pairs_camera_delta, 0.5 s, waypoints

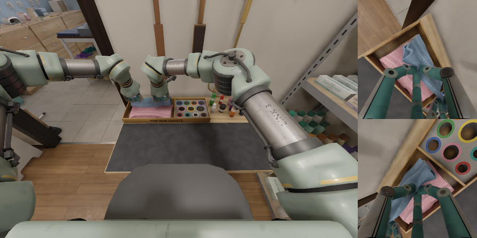R -95 -115 673, 0 32 95, 13 94 -32, 1, tips 0 -12 144, 4 5 141, -6 4 142. L -231 -112 666, 0 33 95, -1 -95 33, 1, tips 0 11 144, 6 -4 142, -4 -4 140. Base. Head 0 49. Camera 540, 0 -66 -75

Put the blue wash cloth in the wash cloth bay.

R: position x=+0 y=+37 z=-2 rotation rx=-0.4 ry=+0.9 rz=+3.2 grip=+19 thumb thumb_x=+0 thumb_y=+24 thumb_z=-15 index index_x=-23 index_y=-15 index_z=-20 middle middle_x=+24 middle_y=-14 middle_z=-20 | L: position x=+0 y=+34 z=+1 rotation rx=-0.1 ry=+0.0 rz=+0.0 grip=+19 thumb thumb_x=+0 thumb_y=-23 thumb_z=-15 index index_x=-25 index_y=+15 index_z=-21 middle middle_x=+22 middle_y=+14 middle_z=-19 | base forward=+0 left=+0 turn_left=+0.0
